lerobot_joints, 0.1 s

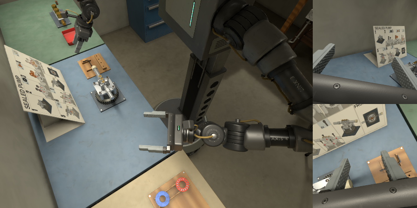R joints 108 35 -124 125 -64 -35 4, 542 -270 228, 55 -7 -83, -14 -99 -1, 60. L joints -29 77 -9 133 19 -3 -127, 457 331 304, 84 -54 -7, -55 -84 -5, 110. Torso joints 870. Base. Camera 553 571 868, -26 -47 -84, -88 48 1
{"right_j1.pos": 107.6, "right_j2.pos": 34.9, "right_j3.pos": -124.2, "right_j4.pos": 125.4, "right_j5.pos": -64.1, "right_j6.pos": -35.4, "right_j7.pos": 4.5, "right_grip.pos": 55, "left_j1.pos": -29.0, "left_j2.pos": 77.0, "left_j3.pos": -8.8, "left_j4.pos": 132.9, "left_j5.pos": 19.2, "left_j6.pos": -2.8, "left_j7.pos": -126.9, "left_grip.pos": 100, "t1.pos": 870.4, "forward.pos": 0.0, "left.pos": 0.0, "turn_left.pos": 0.0}

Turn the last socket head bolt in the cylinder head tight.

{"right_j1.pos": 105.3, "right_j2.pos": 38.8, "right_j3.pos": -123.2, "right_j4.pos": 125.7, "right_j5.pos": -60.0, "right_j6.pos": -38.9, "right_j7.pos": -7.0, "right_grip.pos": 55, "left_j1.pos": -29.6, "left_j2.pos": 77.4, "left_j3.pos": -8.4, "left_j4.pos": 132.7, "left_j5.pos": 19.6, "left_j6.pos": -2.5, "left_j7.pos": -126.6, "left_grip.pos": 100, "t1.pos": 869.0, "forward.pos": -0.1, "left.pos": 0.0, "turn_left.pos": 0.0}
